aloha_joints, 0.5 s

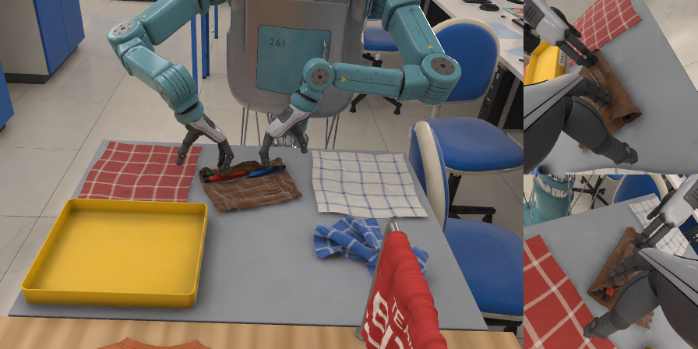R joints 72 36 -68 85 90 -85 -68, 494 -179 49, 8 -23 -97, -37 90 -24, 86, tips 15 -4 124, 21 97 126, 4 97 126. L joints 74 26 -83 112 55 -72 25, 415 17 47, -7 20 -98, -49 84 21, 86, tips 15 4 124, 21 -97 125, 4 -98 126. Torso joints 270. Base. Camera 1446 62 685, -82 -8 -56, -13 99 5
[1.291, 0.459, -1.451, 1.957, 0.969, -1.256, 0.430, 0.90, 0.015, 0.004, 0.124, 0.021, -0.097, 0.125, 0.004, -0.098, 0.126, 1.260, 0.629, -1.190, 1.478, 1.568, -1.486, -1.192, 0.89, 0.015, -0.004, 0.124, 0.021, 0.097, 0.126, 0.004, 0.097, 0.126, 0.270, 0.000, 0.000, 0.000]

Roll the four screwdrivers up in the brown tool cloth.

[1.291, 0.463, -1.457, 1.959, 0.950, -1.257, 0.428, 0.89, 0.015, 0.004, 0.125, 0.021, -0.098, 0.125, 0.004, -0.098, 0.126, 1.250, 0.634, -1.175, 1.473, 1.550, -1.441, -1.228, 0.89, 0.015, -0.004, 0.124, 0.021, 0.097, 0.126, 0.004, 0.097, 0.126, 0.270, 0.000, 0.000, 0.000]
